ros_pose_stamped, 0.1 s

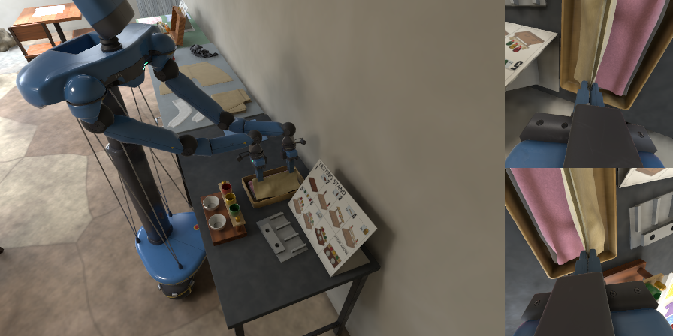R 571 155 929, 19 -20 -96, 66 -70 28, 5. L 696 274 928, 19 -21 -96, -66 70 -28, 7. Base. Camera 1004 -844 2015, -31 66 -68, 92 40 -3
right_pose: {position: {x: 0.5708, y: 0.1549, z: 0.9289}, orientation: {x: 0.920, y: 0.366, z: 0.054, w: 0.131}}
right_gripper: {position: 0.0054}
left_pose: {position: {x: 0.6965, y: 0.2743, z: 0.9279}, orientation: {x: -0.368, y: 0.919, z: -0.131, w: 0.050}}
left_gripper: {position: 0.0070}
base: {forward: 0.0000, left: 0.0000, turn_left: 0.000}

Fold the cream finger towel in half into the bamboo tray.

right_pose: {position: {x: 0.5617, y: 0.1635, z: 0.9174}, orientation: {x: 0.920, y: 0.366, z: 0.065, w: 0.123}}
right_gripper: {position: 0.0000}
left_pose: {position: {x: 0.6896, y: 0.2841, z: 0.9174}, orientation: {x: -0.367, y: 0.920, z: -0.130, w: 0.052}}
left_gripper: {position: 0.0056}
base: {forward: -0.0001, left: 0.0001, turn_left: 0.000}
